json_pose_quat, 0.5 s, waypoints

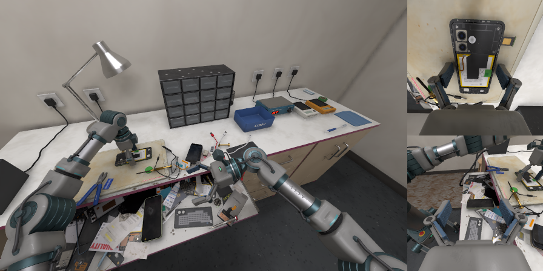R 563 116 245, -46 84 -29, 88 48 0, 96. L 695 453 132, 0 0 -100, 85 52 0, 87. Base. Camera 372 23 655, 71 18 -68, 24 -97 0
{"right": {"position": [0.563, 0.116, 0.245], "rotation": [0.510, -0.412, -0.691, -0.304], "gripper": 0.096}, "left": {"position": [0.695, 0.453, 0.132], "rotation": [0.001, 0.490, 0.872, 0.001], "gripper": 0.087}, "base": [0.000, 0.000, 0.000]}

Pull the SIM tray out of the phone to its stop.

{"right": {"position": [0.563, 0.116, 0.246]}, "left": {"position": [0.691, 0.453, 0.158], "rotation": [-0.001, 0.490, 0.872, 0.004], "gripper": 0.091}}
